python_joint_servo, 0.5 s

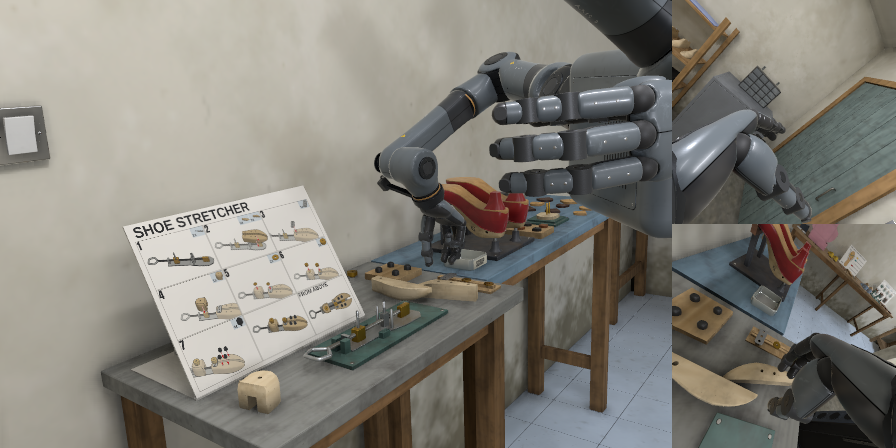R joints 31 101 -55 123 -95 93 -3, 303 -371 98, 10 8 -99, -79 -60 -12, 40, tips 17 18 124, 26 75 125, 6 75 125, -13 40 66. L joints 132 20 108 144 -45 -112 -35, 375 424 429, 88 -48 -5, -48 -88 1, 96, tips 17 13 122, 29 -106 123, 6 -107 125, -18 -107 121. Torso joints 690. Base. Camera 532 894 465, -1 -98 -22, -100 3 -6
right.servo_j([0.536, 1.757, -0.953, 2.143, -1.658, 1.621, -0.046])
right.gripper.move(0.040)
right.move_thumb(0.017, 0.018, 0.124)
right.move_index(0.026, 0.075, 0.125)
right.move_middle(0.006, 0.075, 0.125)
right.move_ring(-0.013, 0.040, 0.066)
left.servo_j([2.296, 0.346, 1.878, 2.509, -0.792, -1.949, -0.615])
left.gripper.move(0.096)
left.move_thumb(0.017, 0.013, 0.122)
left.move_index(0.029, -0.106, 0.123)
left.move_middle(0.006, -0.107, 0.125)
left.move_ring(-0.018, -0.107, 0.121)
torso.move(0.690)
base.move(0.000, 0.000, 0.000)

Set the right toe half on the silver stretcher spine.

right.servo_j([0.460, 1.886, -0.988, 2.294, -1.892, 1.484, -0.334])
right.gripper.move(0.045)
right.move_thumb(0.017, 0.016, 0.124)
right.move_index(0.026, 0.077, 0.125)
right.move_middle(0.006, 0.078, 0.125)
right.move_ring(-0.013, 0.040, 0.067)
left.servo_j([2.296, 0.345, 1.879, 2.509, -0.791, -1.948, -0.614])
